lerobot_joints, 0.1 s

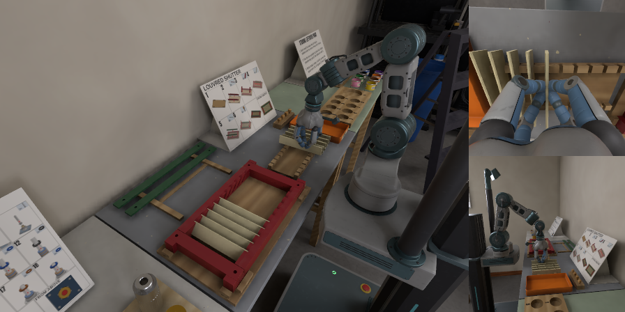R joints 88 -80 4 130 0 46 -53, 351 -204 58, 0 0 -100, 70 71 0, 7, tips 0 -13 156, 13 0 157, 0 13 156, -13 0 157. Torso joints 583. Base. Camera 84 774 696, 43 -68 -59, -84 -54 1
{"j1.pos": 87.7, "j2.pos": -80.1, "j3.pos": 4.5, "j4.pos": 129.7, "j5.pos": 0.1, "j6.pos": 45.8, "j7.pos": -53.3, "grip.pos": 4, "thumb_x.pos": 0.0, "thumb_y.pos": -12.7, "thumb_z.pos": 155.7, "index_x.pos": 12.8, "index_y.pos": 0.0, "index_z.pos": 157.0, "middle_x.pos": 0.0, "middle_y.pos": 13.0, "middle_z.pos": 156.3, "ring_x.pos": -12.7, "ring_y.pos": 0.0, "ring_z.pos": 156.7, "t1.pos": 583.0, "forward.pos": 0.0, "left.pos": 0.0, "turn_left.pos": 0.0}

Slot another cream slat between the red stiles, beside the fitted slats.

{"j1.pos": 87.2, "j2.pos": -79.8, "j3.pos": 0.2, "j4.pos": 127.9, "j5.pos": -1.0, "j6.pos": 51.8, "j7.pos": -52.3, "grip.pos": 0, "thumb_x.pos": 0.0, "thumb_y.pos": 8.2, "thumb_z.pos": 141.9, "index_x.pos": -22.6, "index_y.pos": 0.0, "index_z.pos": 130.0, "middle_x.pos": 0.0, "middle_y.pos": -20.5, "middle_z.pos": 131.7, "ring_x.pos": 21.7, "ring_y.pos": 0.0, "ring_z.pos": 131.1, "t1.pos": 583.1, "forward.pos": 0.1, "left.pos": 0.0, "turn_left.pos": 0.0}
